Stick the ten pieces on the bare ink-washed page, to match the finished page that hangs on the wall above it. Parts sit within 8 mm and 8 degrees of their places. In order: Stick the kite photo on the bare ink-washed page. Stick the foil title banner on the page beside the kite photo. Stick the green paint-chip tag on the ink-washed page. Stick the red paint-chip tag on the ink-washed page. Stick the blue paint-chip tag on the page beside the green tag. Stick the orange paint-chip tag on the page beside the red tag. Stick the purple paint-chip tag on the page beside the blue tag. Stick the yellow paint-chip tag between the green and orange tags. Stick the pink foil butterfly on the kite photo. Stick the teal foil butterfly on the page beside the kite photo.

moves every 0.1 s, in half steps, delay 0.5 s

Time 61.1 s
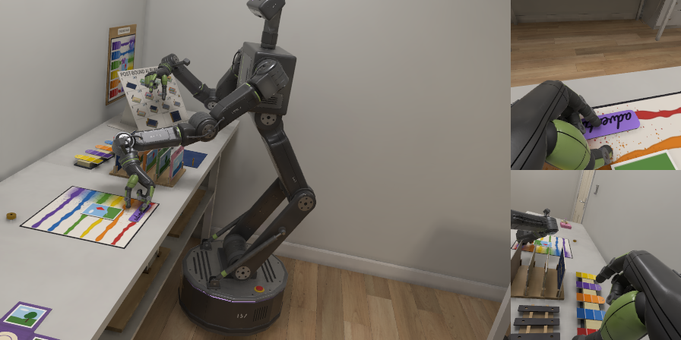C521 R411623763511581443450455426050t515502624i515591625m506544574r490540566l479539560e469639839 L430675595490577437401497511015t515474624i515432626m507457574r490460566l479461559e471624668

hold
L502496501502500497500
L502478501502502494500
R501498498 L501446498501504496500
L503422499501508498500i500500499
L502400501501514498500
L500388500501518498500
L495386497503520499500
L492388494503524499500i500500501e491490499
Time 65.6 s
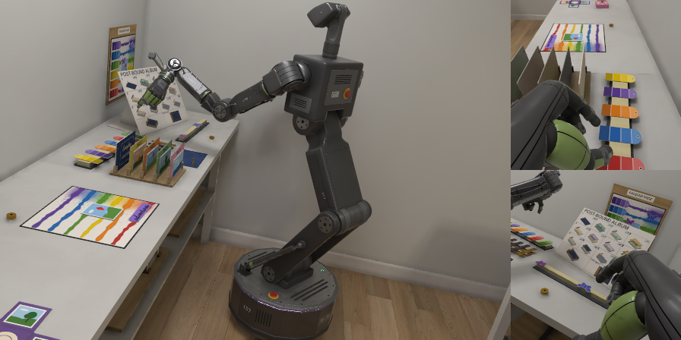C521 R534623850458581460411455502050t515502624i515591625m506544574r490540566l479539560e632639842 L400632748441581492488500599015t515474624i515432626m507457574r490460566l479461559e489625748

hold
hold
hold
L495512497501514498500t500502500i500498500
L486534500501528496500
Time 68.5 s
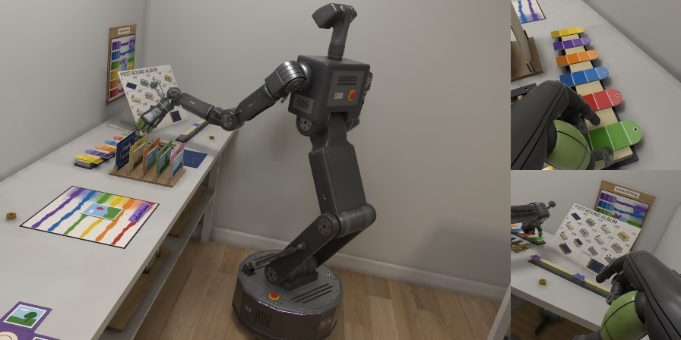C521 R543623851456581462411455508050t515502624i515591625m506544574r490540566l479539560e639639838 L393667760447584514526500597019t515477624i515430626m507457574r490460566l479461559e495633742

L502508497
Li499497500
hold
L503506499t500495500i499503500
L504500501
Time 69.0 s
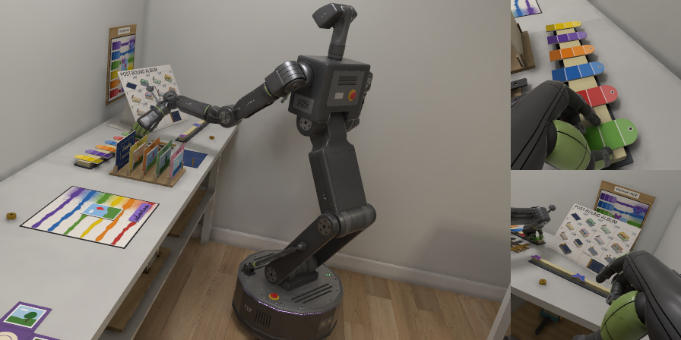C521 R544623851456581462411455508050t515502624i515591625m506544574r490540566l479539560e639639838 L391671759446583515525499597018t515477624i516432625m507457574r490460566l479461559e492630743

L505496503t500495500
L503496502t499495500i500505500
Lt500495500
L503496499t500496500i500501500
Li501504499
Lt501491497i502511497m500500498r500499498l500499498
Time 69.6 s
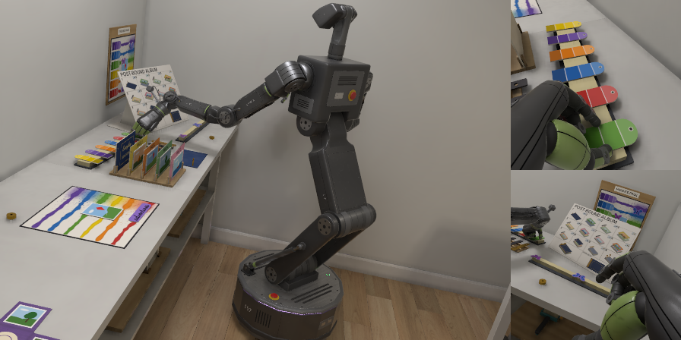C521 R543623851456581462411455508050t515502624i515591625m506544574r490540566l479539560e639639838 L391671759447583515525499597012t515472624i515433625m507457574r490460566l479461559e492631743

Lt501485495i502517495m500500497r500500497l501500497
Lt501491497i502512497m500500497l501500497
Lt500492498i501509498m500500497r500500497l501500497
Lt501492498m500500497r500500497
Lm500500497r500500497l500500498
L503496499m500500497r500500497l500500498
L503492499
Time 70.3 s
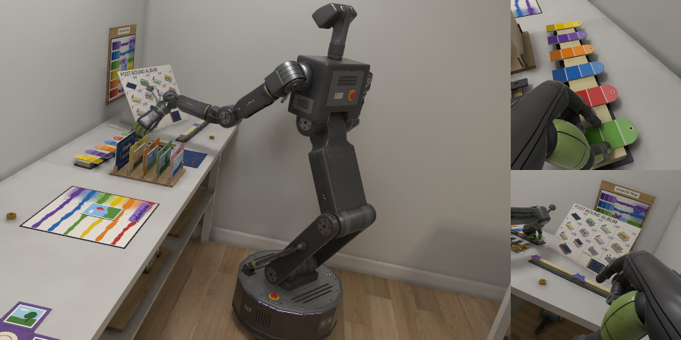C521 R543623851456581462411455508050t515502624i515591625m506544574r490540566l479539560e639639838 L391670760447584515525499597010t515470625i515435626m507456572r490460564l479461557e492631743

L503486499m500500497r499499498l500499498
L501476498
L501466498500502500500
L502450497499510502500m500499498r500499499l500499499
L506436492497520501500
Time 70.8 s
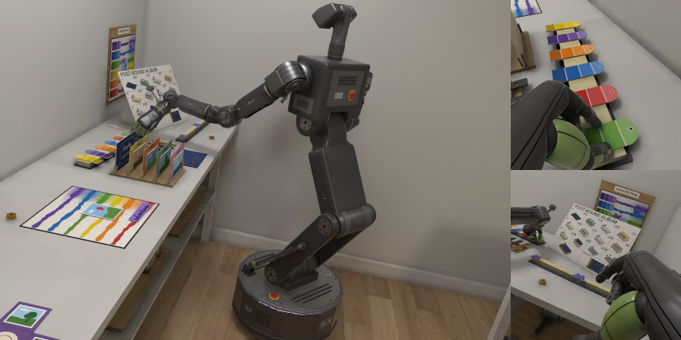C521 R543623851456581462411455508050t515502624i515591625m506544574r490540566l479539560e639639838 L391670760447584515525499597010t515470625i515435626m507456568r491460559l479461554e492631743

L511422488497528501500e506518466
L513416485499534502500r500499499
L517422482499536502500t500491497i501510497
L519430479500534500500i501509498r500499499
L521438476500534500500
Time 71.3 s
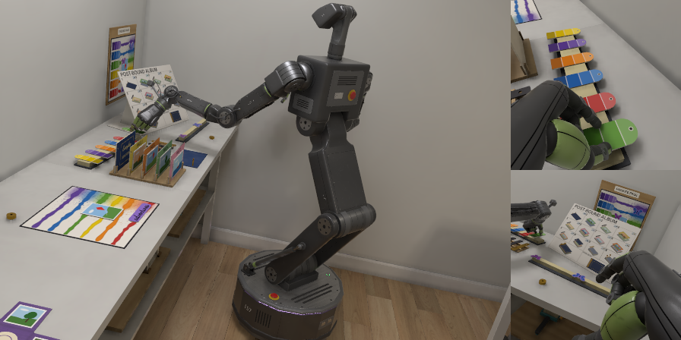C521 R543623851456581462411455508050t515502624i515591625m506544574r490540566l479539560e639639838 L392662760448584517530499595010t515470625i515435626m507456564r490459558l478459552e493632742

L525446474502534501500t501491498
L529458469500534500500
L531468468500536500500
L534476465499536502500e510512439
L534484465499532502500e513510441
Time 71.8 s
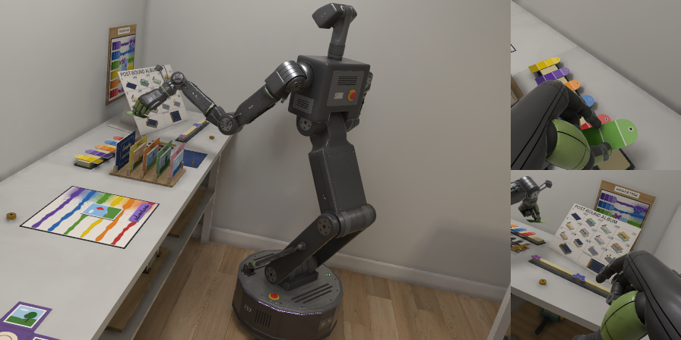C521 R544623851456581462411455508050t515502624i515591625m506544574r490540566l479539560e639639838 L396642756455584531557500582011t515471624i515435626m507455564r490458557l478459552e494636731

L523490477500520500500
hold
hold
hold
L503498499
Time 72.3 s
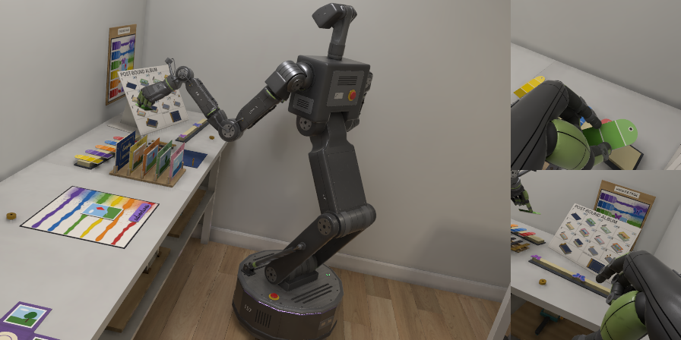C521 R543623851456581462411455508050t515502624i515591625m506544574r490540566l479539560e639639838 L404634748467584543580501560010t515470625i515435626m507455564r490458556l478459552e497640716

hold
L504498498
L504498498
hold
L503498499
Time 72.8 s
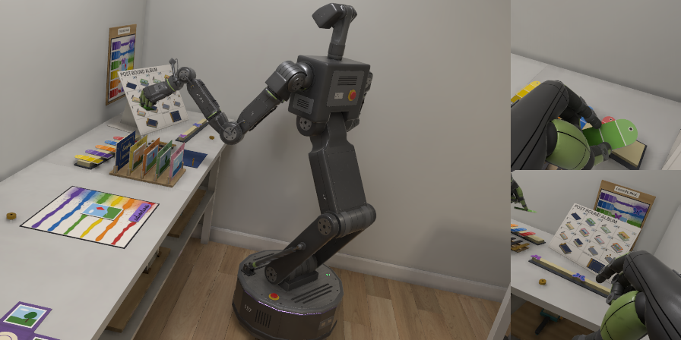C521 R543623851456581462411455508050t515502624i515591625m506544574r490540566l479539560e639639838 L405633746470584545583500555010t515470625i515435626m507455564r490458556l478459552e497640715

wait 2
B499501500
B496504500
B492510500
B487515500
B483520501
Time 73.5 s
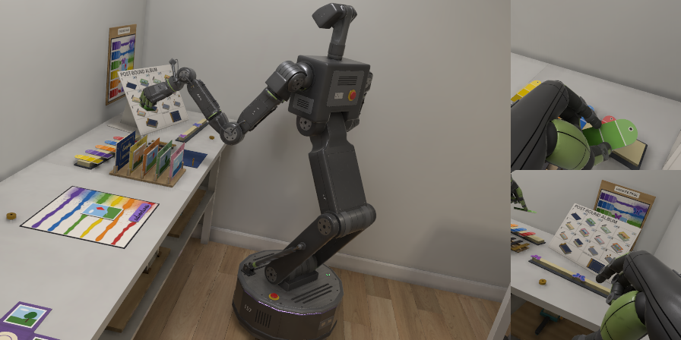C521 R543623851456581462411455508050t515502624i515591625m506544574r490540566l479539560e639639838 L406634746470584545583500555010t515470625i515435626m507455564r490458556l478459552e498640715

B479525501
B475529501
B471533500
B468537501
B465541501
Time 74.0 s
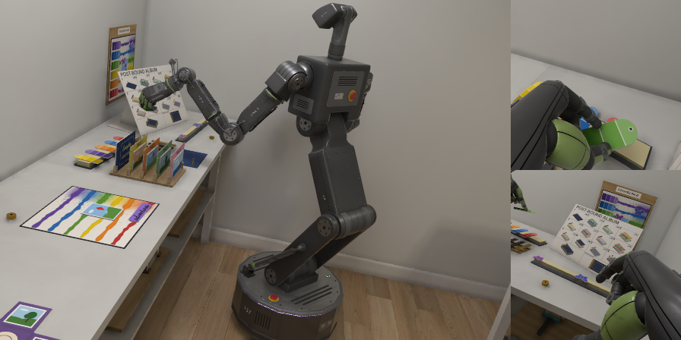C521 R543623845456581462411455508050t515502624i515591625m506544574r490540566l479539560e638639830 L405633740470584545583500555010t515470625i515435626m507455564r490458556l478459552e497640707

B462545501
B459548501
B457550501
B455551501
B454553501
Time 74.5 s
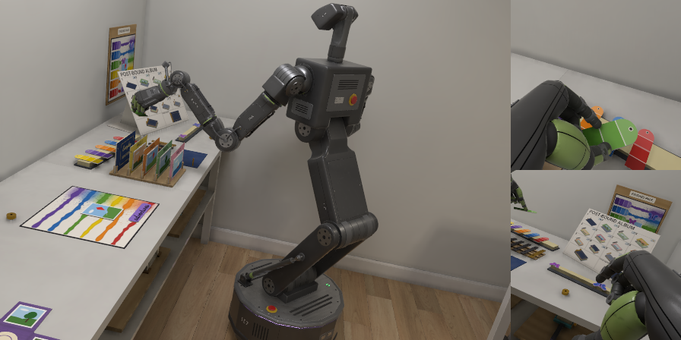C521 R539623822456581462411455507050t515502624i515591625m506544574r490540566l479539560e634639806 L402633717470584545583500556010t515470625i515435626m507455564r490458556l478459552e493640683

B453555501
B452556501
B451556501
B452556501
B452555501
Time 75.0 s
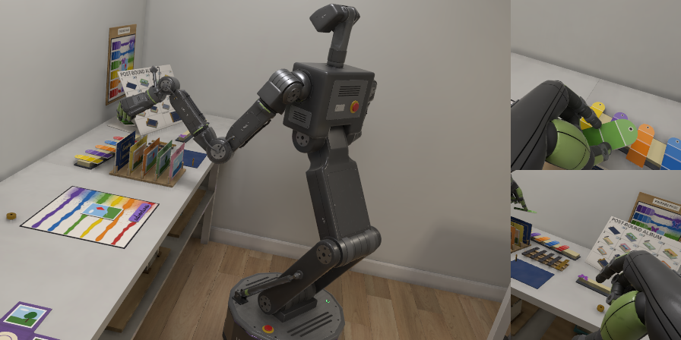C521 R534623791456581462411455507050t515502624i515591625m506544574r490540566l479539560e629639778 L397634685469584545583500556010t515470625i515435626m507455564r490458556l478459552e489640654

B454553502
B455552502
B457551501
B458549500
B461545501
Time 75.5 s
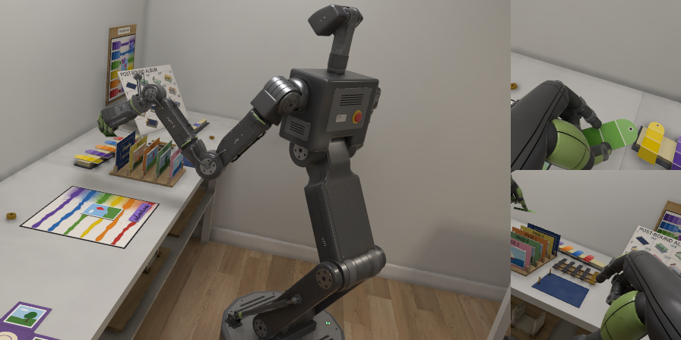C521 R527623747456581462411455507050t515502624i515591625m506544574r490540566l479539560e622639732 L391633641469584545583500556010t515470625i515435626m507455564r490458556l478459552e483640607

B463542501
B466539501
B470535501
B474531501
B478526500
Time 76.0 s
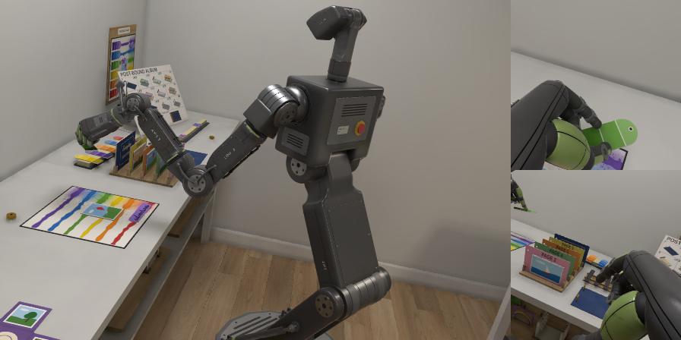C521 R522623715457582462411455506050t515502624i515591625m506544574r490540566l479539560e618639704 L386634608469584545583500556010t515470625i515435626m507455564r490458556l478459552e479640579

B482521500
B486516500
B490511501
B494506500
hold
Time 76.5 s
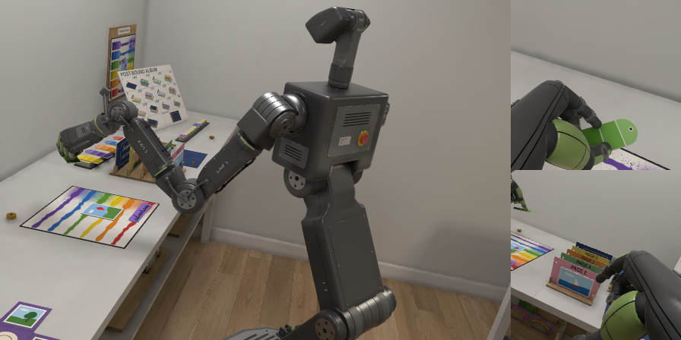C521 R518623686457582462411455506050t515502624i515591625m506544574r490540566l479539560e613639674 L382634579469584545582500557010t515470625i515435626m507455564r490458556l478459552e475640548

hold
hold
hold
hold
hold
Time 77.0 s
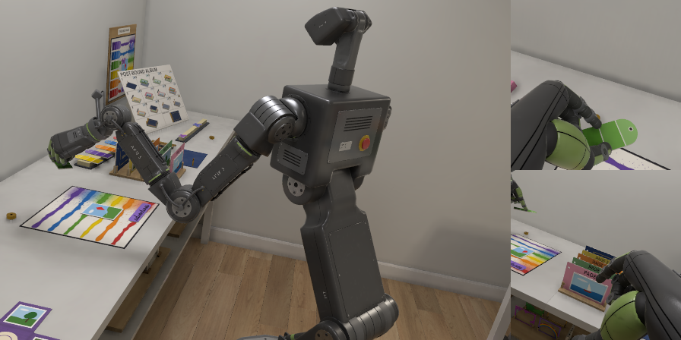C521 R517623678457582462411455506050t515502624i515591625m506544574r490540566l479539560e613639667 L382634570469584545582500557010t515470625i515435626m507455564r490458556l478459552e474640541

hold
hold
hold
L515502486500514500500
L526508472500530500500
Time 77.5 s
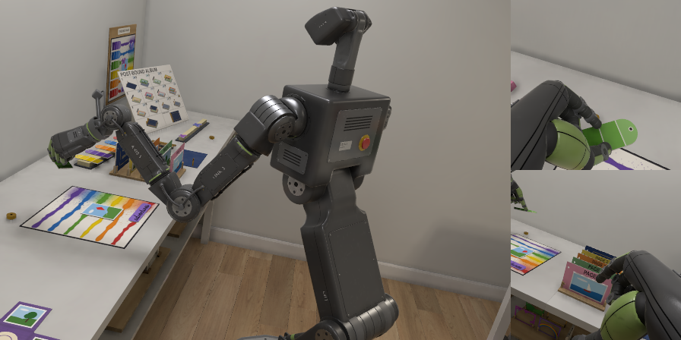C521 R517623678457581461411455506050t515502624i515591625m506544574r490540566l479539560e613639667 L381634571469584545582500557010t515470625i515435626m507455564r490458556l478459552e474640541

L531516465500536500500
L529526469502536501500
L525538474502536501500
L520548477499536502500
L518560481499536502500
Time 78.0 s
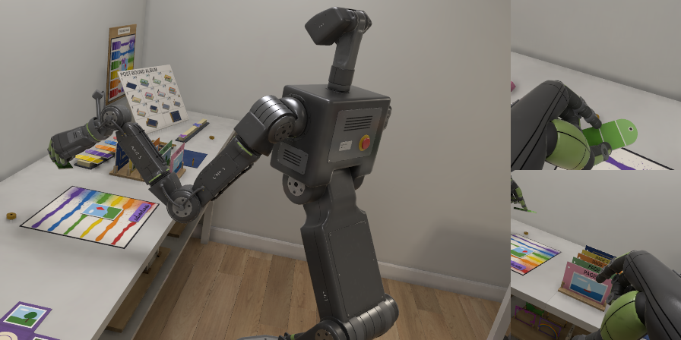C521 R517623678457581461411455506050t515502624i515591625m506544574r490540566l479539560e613639667 L382634570471584546584500554010t515470625i515435626m507455564r490458556l478459552e475640540

L517572482500536500500
L513584485500534500500
L508584488500532500500t501490497i502510497
L504576493502528501500t501488497i502512496m500500499
R503498499 L504558498501520503500t501486496i502514495
